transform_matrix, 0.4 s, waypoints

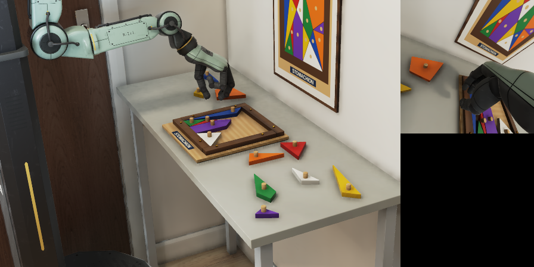R 478 -76 70, 0 1 -100, 86 -50 -1, 23, tips 19 35 148, 31 77 150, 8 77 150, -13 48 80. Base. Camera -394 -1739 834, 40 81 -43, 88 -47 -6
matrix: 0.504 0.864 0.000 0.478 0.864 -0.504 0.013 -0.076 0.011 -0.007 -1.000 0.070; gripper: 0.023; thumb: 0.019 0.035 0.148; index: 0.031 0.077 0.150; middle: 0.008 0.077 0.150; ring: -0.013 0.048 0.080
base: 0.000 0.000 0.000

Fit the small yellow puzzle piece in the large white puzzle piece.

matrix: 0.850 0.526 0.002 0.497 0.526 -0.850 0.012 0.008 0.008 -0.009 -1.000 0.069; index: 0.030 0.077 0.150; middle: 0.008 0.078 0.150
